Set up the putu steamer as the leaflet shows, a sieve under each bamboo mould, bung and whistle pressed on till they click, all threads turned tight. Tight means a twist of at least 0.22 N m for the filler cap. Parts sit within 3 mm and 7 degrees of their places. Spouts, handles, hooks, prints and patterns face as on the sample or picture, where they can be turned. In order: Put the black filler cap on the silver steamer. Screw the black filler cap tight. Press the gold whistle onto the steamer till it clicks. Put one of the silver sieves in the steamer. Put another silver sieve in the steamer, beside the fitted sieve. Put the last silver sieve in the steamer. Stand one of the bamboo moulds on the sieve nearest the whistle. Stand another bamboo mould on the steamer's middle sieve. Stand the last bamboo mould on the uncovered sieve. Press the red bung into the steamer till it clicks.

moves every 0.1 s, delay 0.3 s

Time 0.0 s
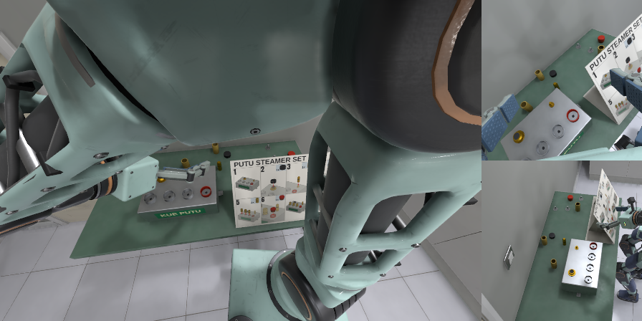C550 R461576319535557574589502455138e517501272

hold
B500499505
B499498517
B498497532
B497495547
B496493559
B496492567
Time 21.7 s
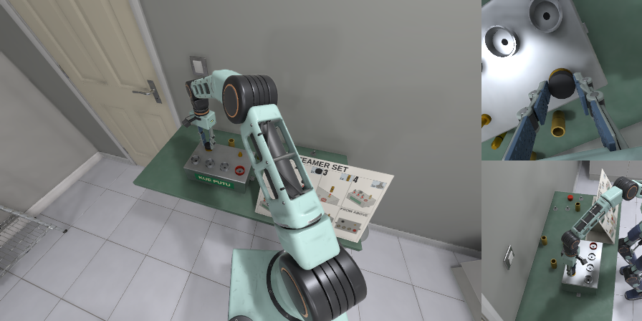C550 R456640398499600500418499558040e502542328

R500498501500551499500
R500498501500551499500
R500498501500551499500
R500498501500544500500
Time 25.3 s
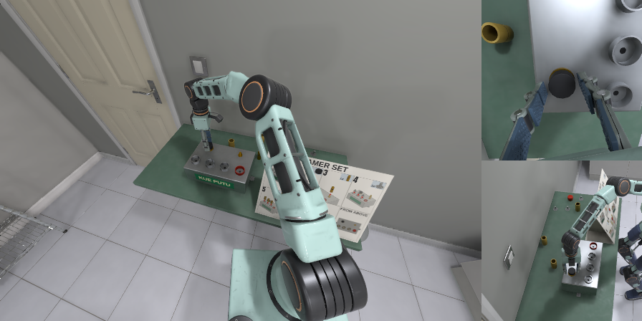C550 R456640398499600500505500400053e513547334

hold
R500500500
hold
hold
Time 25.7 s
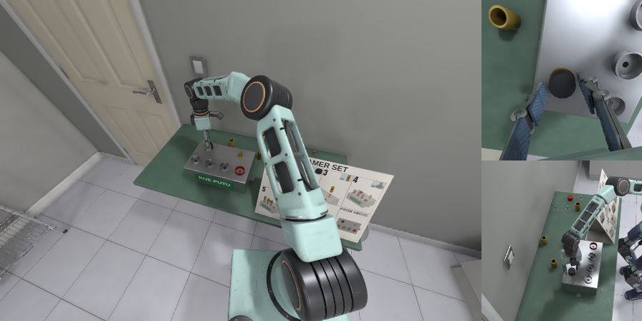C550 R456640398499600500517500402052e513547335

hold
R500500501500502500500
R500500501501518500500
R500500501501538500500
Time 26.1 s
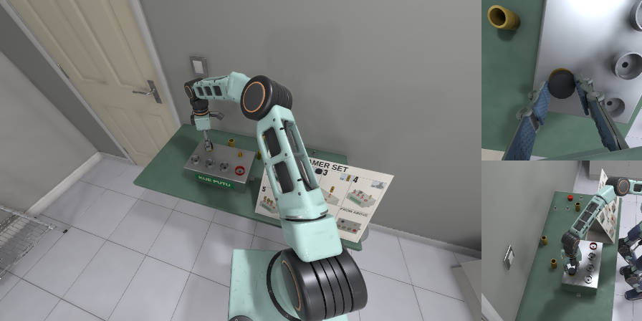C550 R457640398499600499517500402041e513547335

R500500501500550500500
R500499501501553500500e493495496
R500499501501552500500
R500499501501552500500
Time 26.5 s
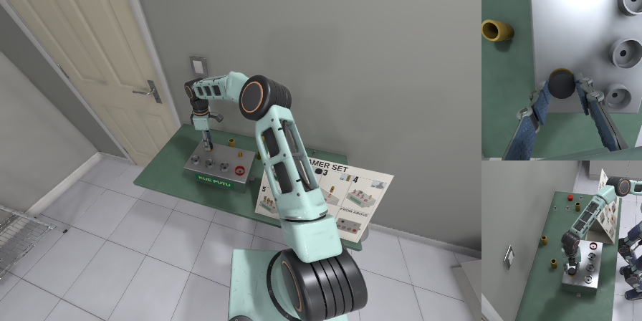C550 R457640398499600499490499401040e512547334

R500499501501552499500
R500499501501552500500
R500499501501552499500
R500499501501552499500
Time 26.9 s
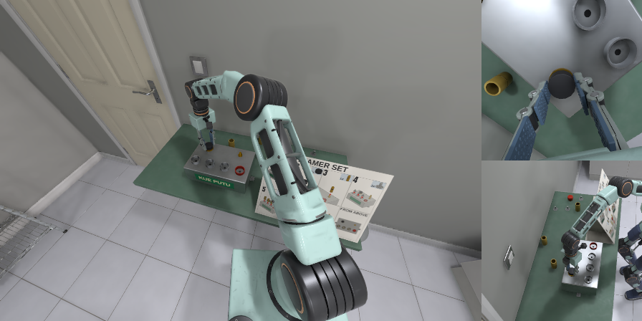C550 R456640398499600499422499437040e509545332

R500499501501551499500
R500499501501552499500
R500499501501552499500
R500499501501552499500e492499496
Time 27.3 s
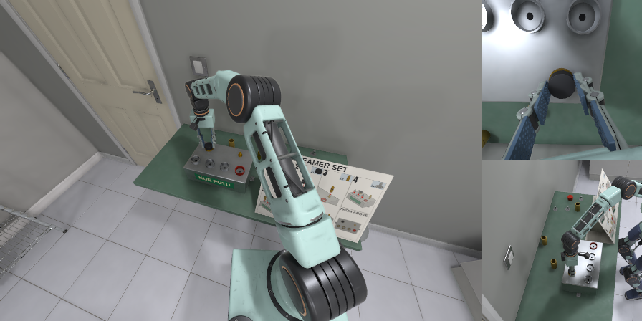C550 R456640398499600499401499510040e504543329

R500498501500552499500
R500498501500552500500
R500498501500552500500
R500498501500552500500
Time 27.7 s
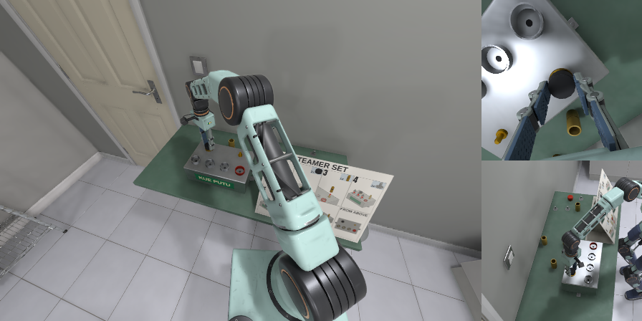C550 R456640398499600500437500577040e501542327

R500498501500553500500
R500498501500550500500
R500498501500534500500
hold
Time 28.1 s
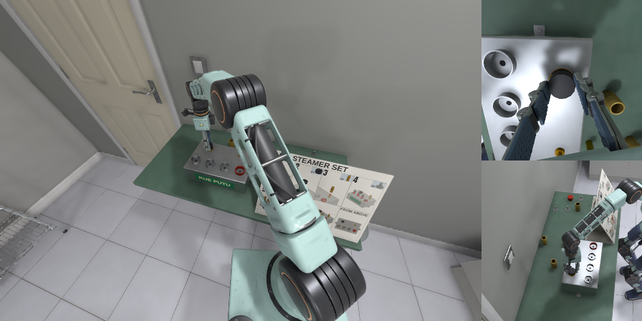C550 R456641398499600500510500599040e496542325

R500498501500503500500
hold
hold
R500498501500499500512
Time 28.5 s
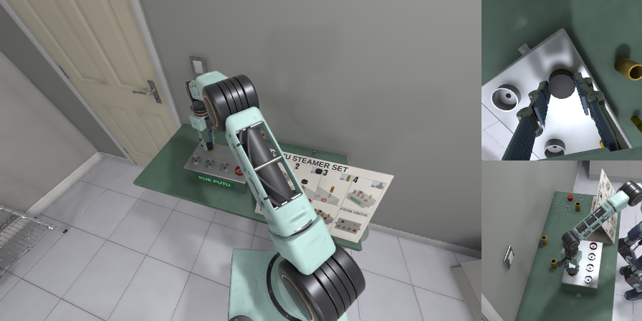C550 R456641398499600500557501582040e493542323

hold
hold
hold
R500501500500498500500
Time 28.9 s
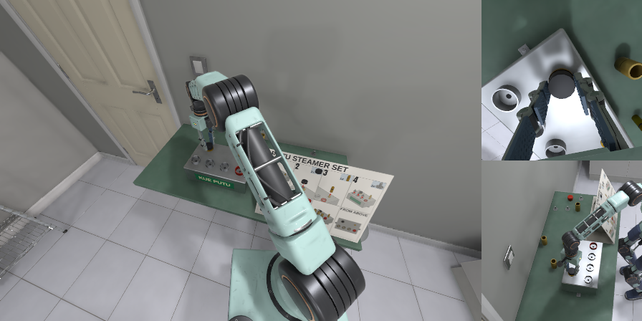C550 R456641398499600500557501582041e493542323

R500500500500482500500
R500500499500460500500
R500500500500449500500
R500500500500446499500
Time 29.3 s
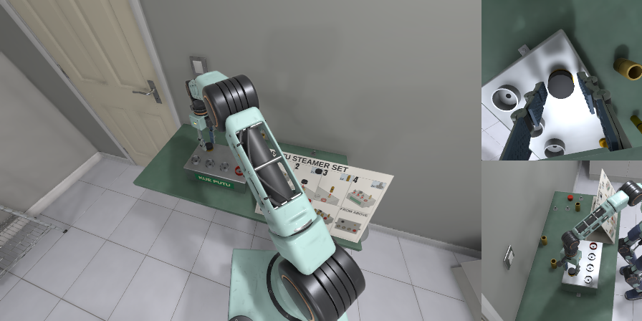C550 R456640398499600500556501583053e493542324

R500501500500447499500
R500501500499446500500
R501500500499447500500
R500500500500446500500
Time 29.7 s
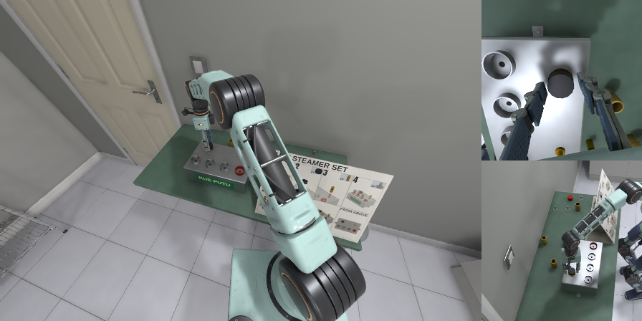C550 R456640398500600500492500600053e497542325

R500500499500447500500
R500500500499446500500e513504508
R500500500499447500500
R500500500500447500500
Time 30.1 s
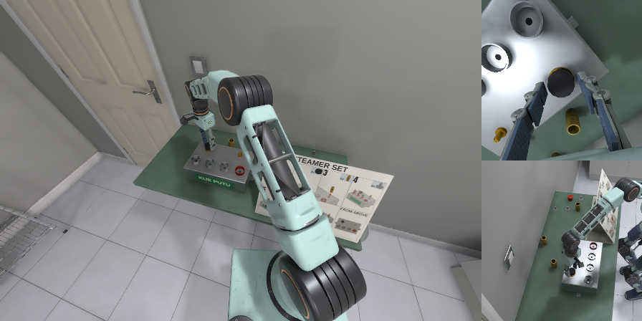C550 R456640398500600500422500563053e501542327

R500501499500447500500
R500501500499447500500
R500501500499447500500
R500500500500446500500
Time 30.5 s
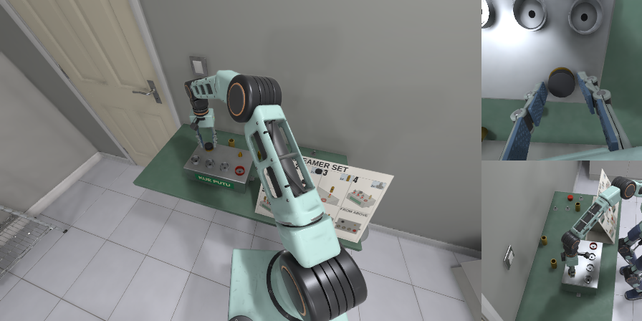C550 R456640398500600500401500487053e506543330

R500500500500446500500
R500500500500446500500
R500500500500446500500
R500500500500446500500e510507506
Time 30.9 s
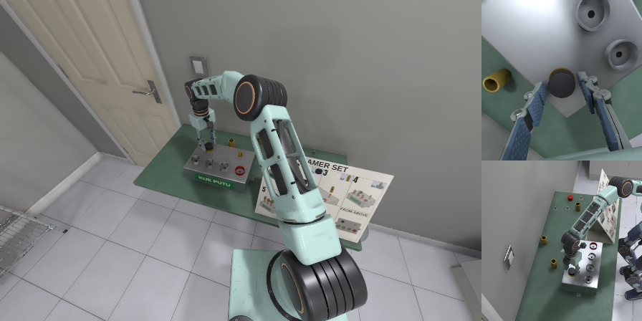C550 R456640398499600500440500420053e509545332

R500500500500447500500
R500501500500447500500
R499500499500446500500
R499500500500446499500
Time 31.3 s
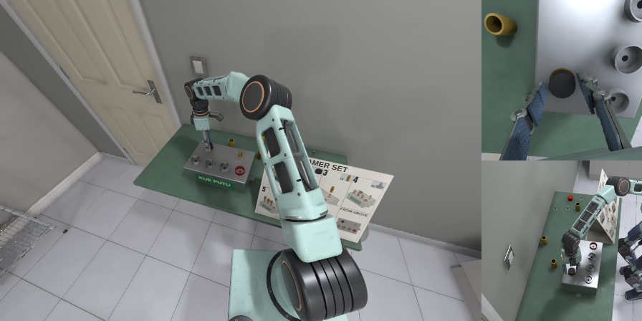C550 R456640398499600500517500402053e513547335

R500500500500446499500
R500500500499447500500
R500500500499447500500e509509506
R500501500500448500500
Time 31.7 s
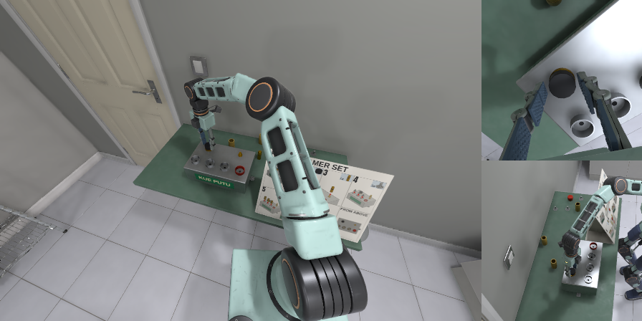C550 R456640398500600500583500444053e516550337

R500501500500464500500
R500500500500486500500
hold
R500500500500500500478
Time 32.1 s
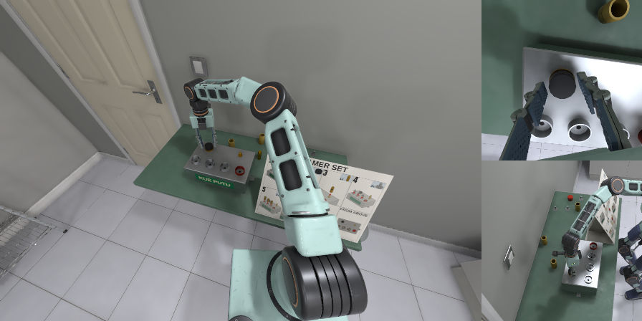C550 R456640398500600500598500520053e519554339

hold
hold
hold
hold
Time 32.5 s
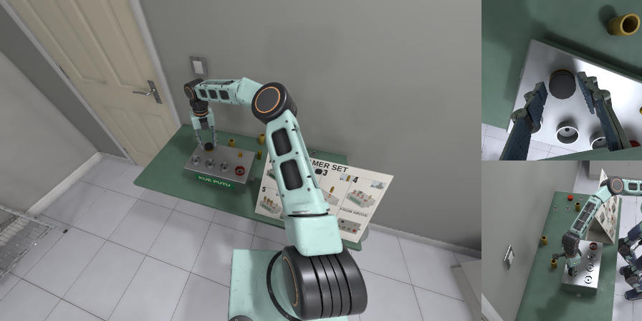C550 R456640398500600500594500533050e520554339

hold
R499500500500502500500
R499500500500519500500
R500500500500540500500
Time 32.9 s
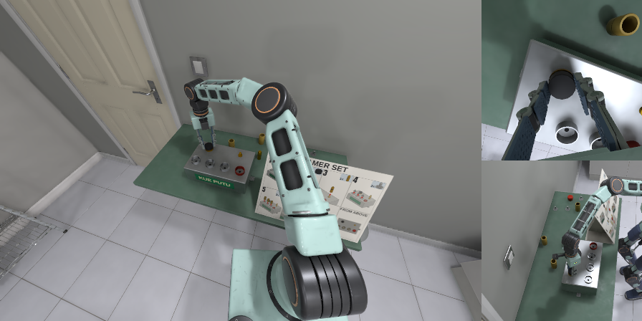C550 R457640398500600500594500533041e520554339

R500500500500552500500
R499500500500555500500
R499500500501554500500
R499500500501555500500e496495496
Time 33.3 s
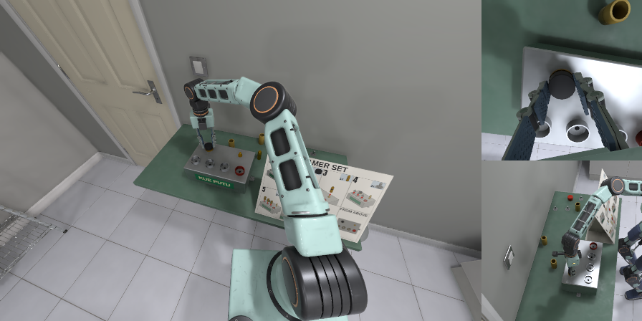C550 R457640398500600500600500504041e518553338

R499500500501555500500
R499499500501554500500
R499499500501554500500
R499499500501554500500
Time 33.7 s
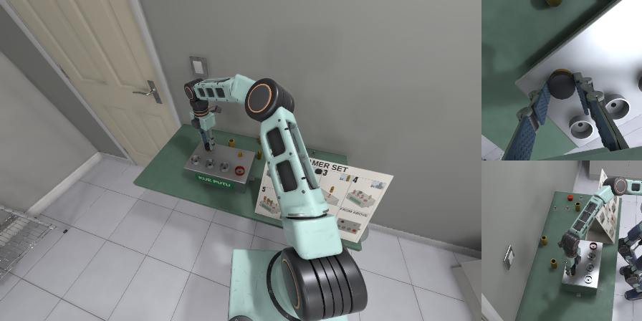C550 R457640398500600500570500429041e516550337

R499499501501554500500
R499499501501555500500
R499499501501555500500
R499499501501555500500
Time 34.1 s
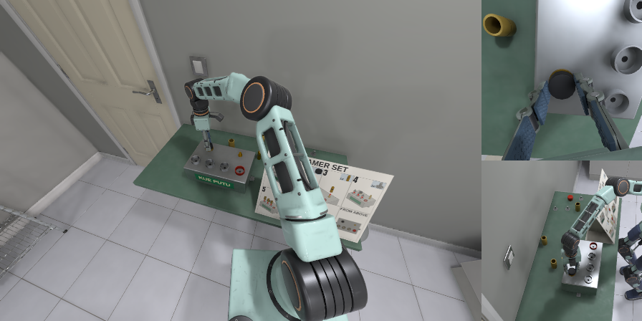C550 R457640398500600499497499400041e512547334

R499499501501555499500
R499499501501554499500
R499499502502555499500
R500499502501555499500e491497495
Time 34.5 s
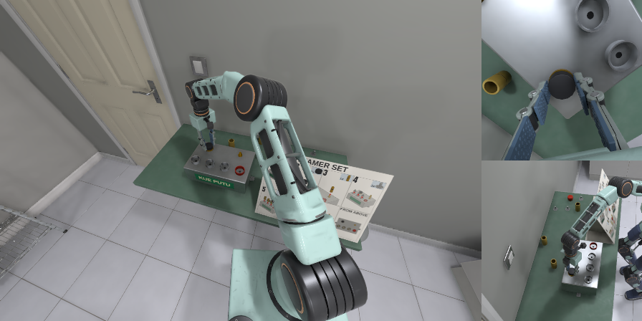C550 R457641398499600499424498435041e508545332

R500499502501555499500
R500498502501555499500
R500498502501554499500
R500498502501554498500
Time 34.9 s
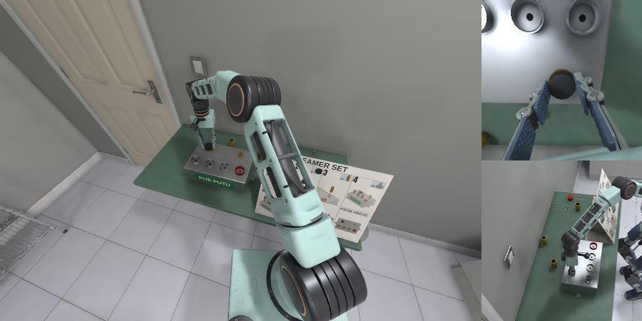C550 R456641398499600499401499511041e505543330

R501498502500555498500
R501498502500554499500
R501498502500554499500
R501498501500554499500
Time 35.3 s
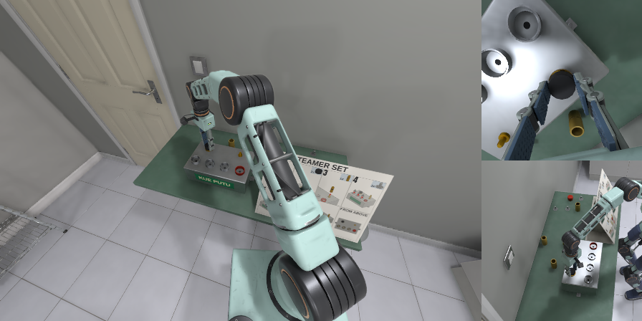C550 R456641398499600500440499580041e500542327

R501498501500545500500e494501497
R501498501500534500500
R501498501500524500500
R501497501500517500500
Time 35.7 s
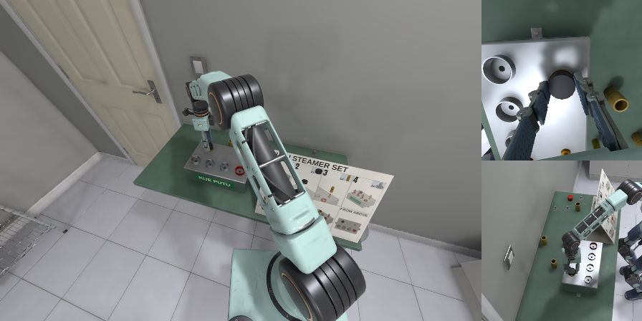C550 R456641398499600500518500598041e495542324

R501497501500510500500
hold
R501498501500504500500
hold
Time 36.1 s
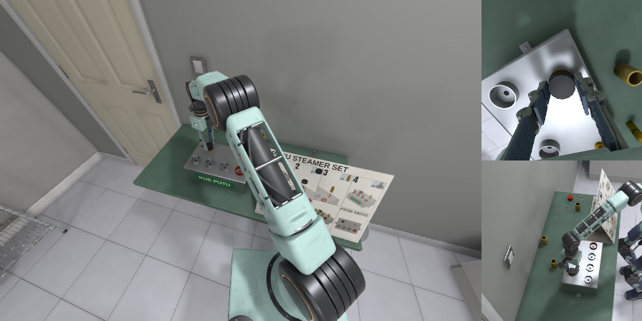C550 R456641398500600500552501586041e494542323

R500498501501503500512
hold
hold
hold
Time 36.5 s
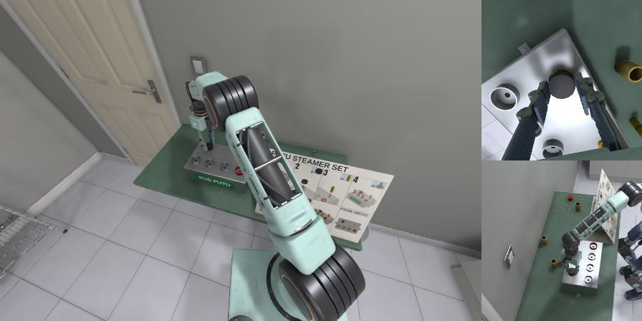C550 R456641398500600499554501584041e493542324

R500500499
R501488500499500500500
R504473501500499501497
R516466503501500503500
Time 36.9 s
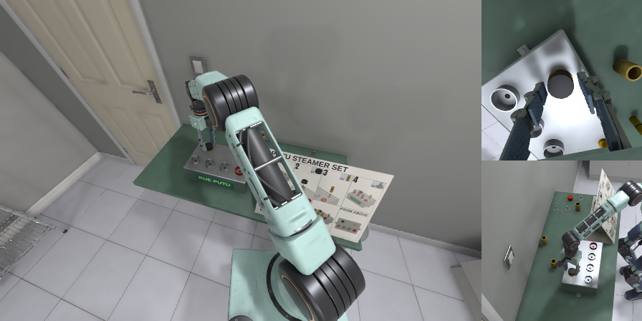C550 R456640398500600500556500583053e493542323

R531469504502504504495
R543477507504507506500
R548485508505508506497
R551490508504508506500
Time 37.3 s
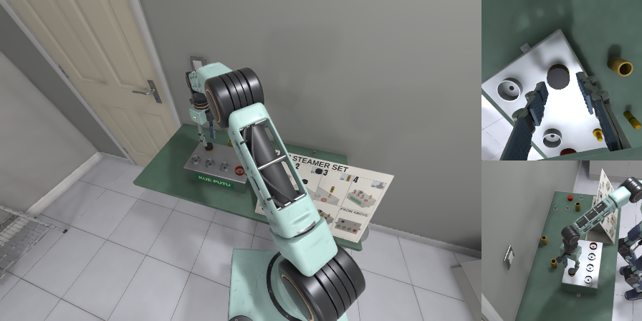C550 R459631399498600501556501583050e497537322

R551492509505509506500
R550500507505509506500
R549511503506509506497
R546523501506509505500
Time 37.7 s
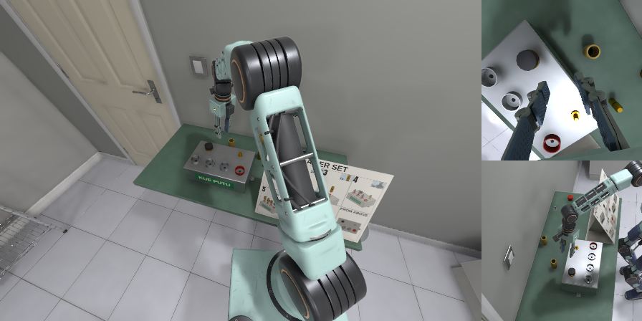C550 R479623402489599508565501576044e509525317

R543529498506508505500e527494499
R541532497506508505500e528497502
R541531498506509505497e529500504
R538530498506508504500
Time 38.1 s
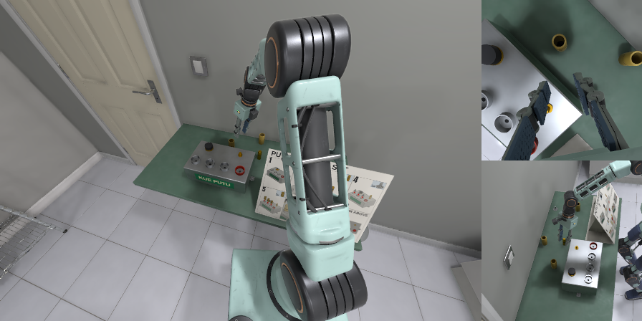C550 R500627404482597519575501566041e521519313

R534529497506507503500
R525525498504505502500
R514518499502502501500
R505510500
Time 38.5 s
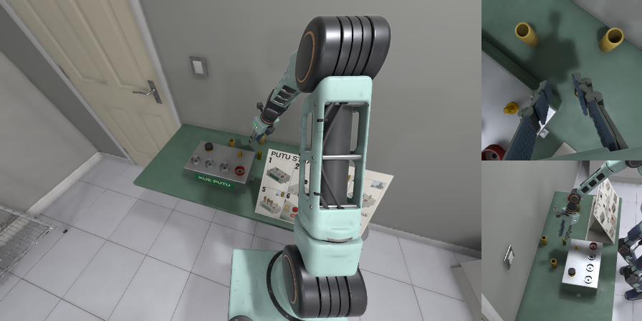C550 R518641403478593530582501557038e534519315

R502504499500501500500
hold
R500499500500500500500
hold
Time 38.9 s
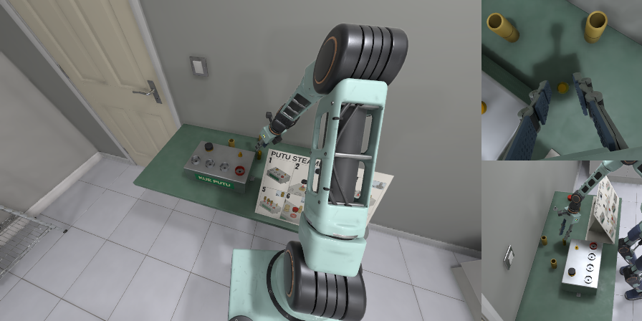C550 R525650403478591535585500553038e541522318

R499498500500496500500
R499497499500492500500
R499497499500489500500
R499498499500488500500
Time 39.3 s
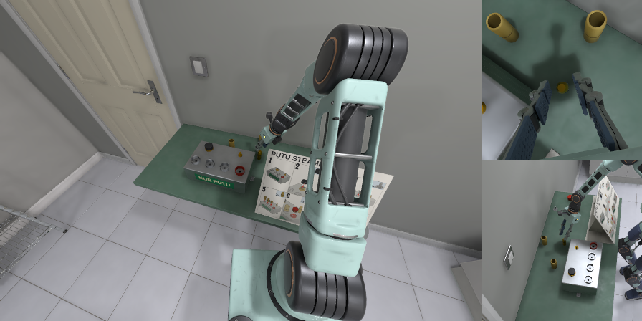C550 R525649403478591535585500553038e541522317

R499501499500490500500
R500504499500494500500
R500504499
hold
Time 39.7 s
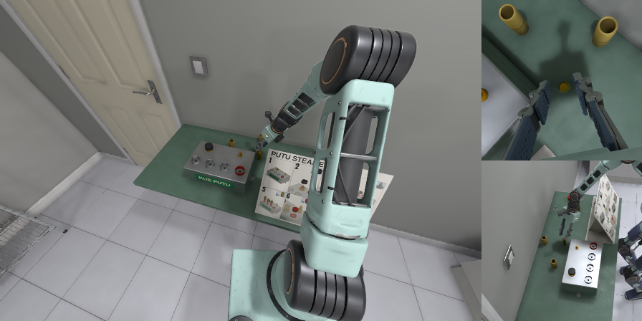C550 R525648402473591531575500566038e545523318

hold
R500509500
R500519501500500500497
R500523501
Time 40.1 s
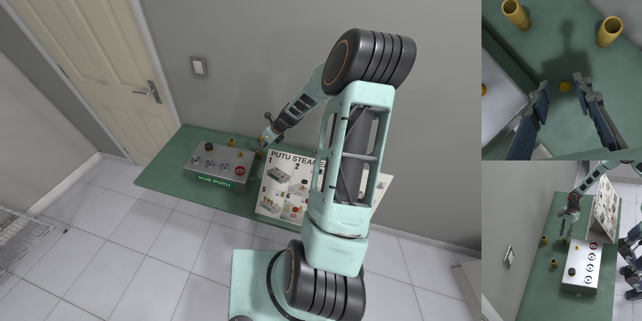C550 R525649402471591530573500569038e546524318

R500520500
R500516499
R500511500
R500506500
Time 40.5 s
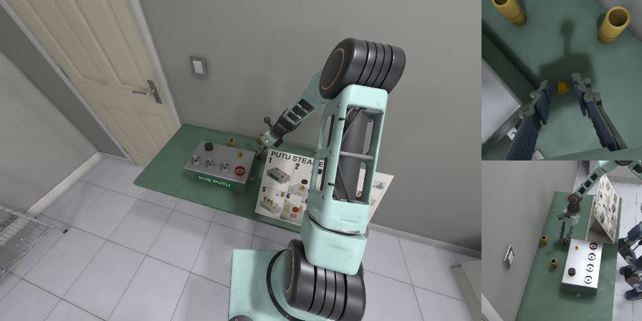C550 R525657402471591530573500569035e548527322

hold
hold
R500499500500500500474
hold
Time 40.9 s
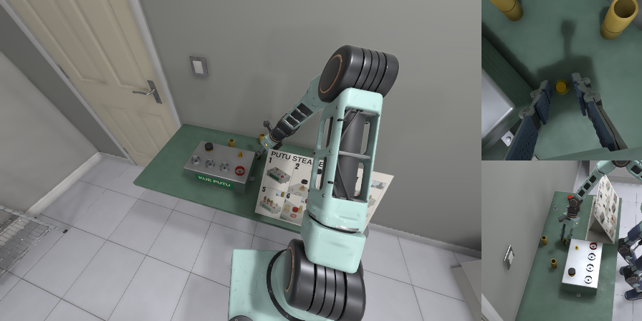C550 R525661402471591530573500568035e549531324

hold
hold
hold
hold
hold
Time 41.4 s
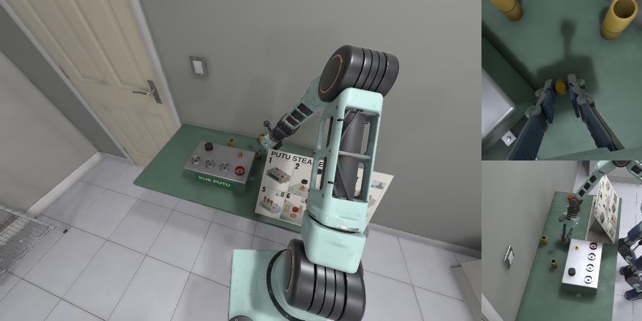C550 R525661402471591530573500568021e549530324

hold
R500484500500501500500
R500468500500503500500
R497455498500504500500
R493452496499506500500
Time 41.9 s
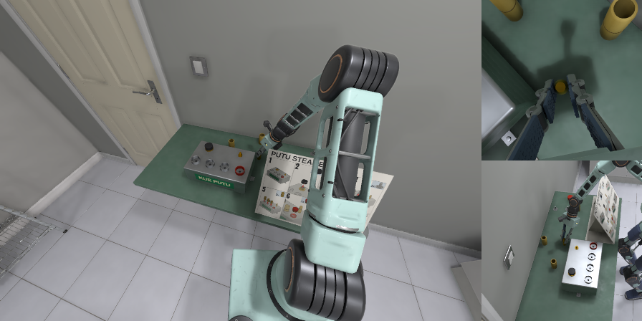C550 R525661402471591530573500568020e549530324

R485453491499508500500
R476457486500509500500
R467468480500510500500
R461478476500511500500
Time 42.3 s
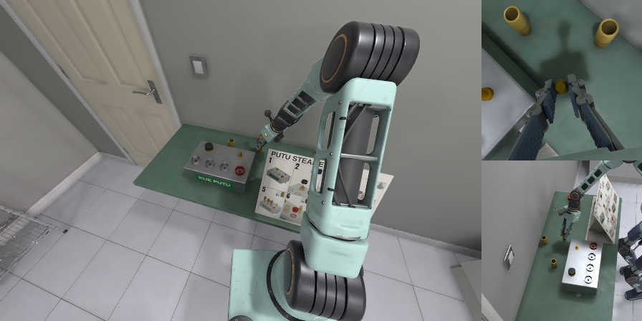C550 R523644401473591532577500564020e542520315

R459487475500511500500
R463492477500510500500
R474499484499508500500
R485504491499505500500
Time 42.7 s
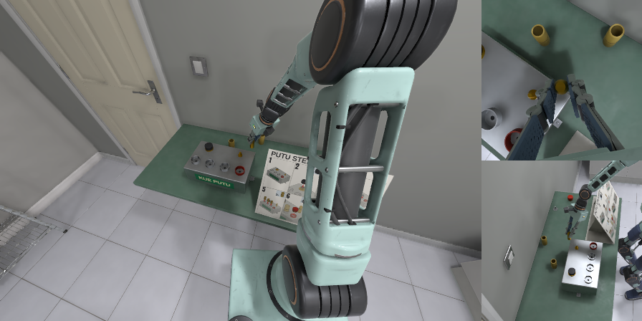C550 R510629393478591536586500551020e530509300

R493505496
hold
R500500500
hold
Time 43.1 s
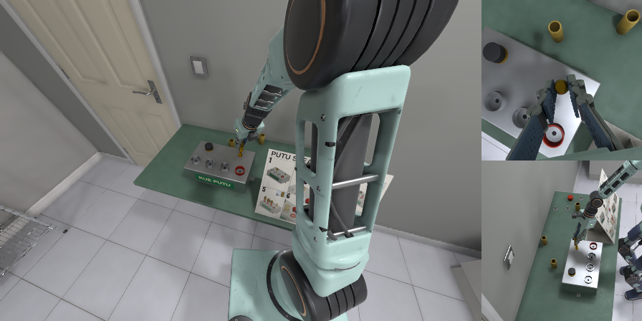C550 R498628385483591538591500541020e521507294

hold
R499502499
R498504499
R499506500
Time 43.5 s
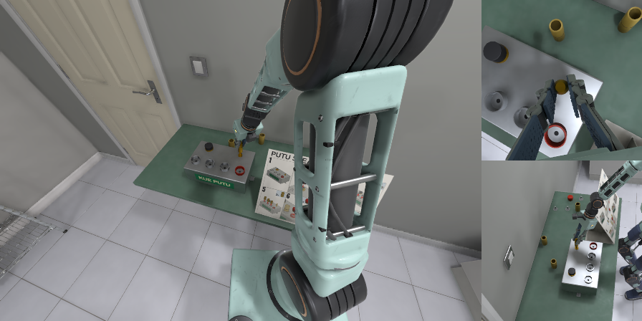C550 R498629385483591538591501541020e521507294

R500506500
R500505499
R500504499
R500505500
